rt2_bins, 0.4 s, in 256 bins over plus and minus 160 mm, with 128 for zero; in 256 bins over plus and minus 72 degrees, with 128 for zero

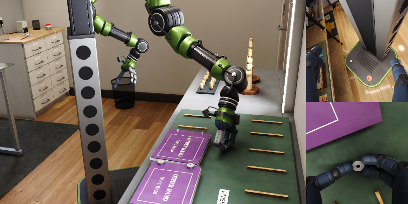R 298 -679 22, 0 0 -100, 74 67 0, 14, tips 0 -16 129, 12 15 130, -12 15 131. L 79 133 17, -36 -61 -70, -58 74 -35, 126, tips 0 75 145, 12 -74 147, -12 -74 147. Base. Camera -147 -1640 612, 20 91 -37, 97 -23 -4

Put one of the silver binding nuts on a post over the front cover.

0 128 128 140 128 128 128 255 128 128 128 128 128 128 128 128 128 128 128 128 128 128 128 0 128 128 128 128 128 128 128 128 128 128 128 128
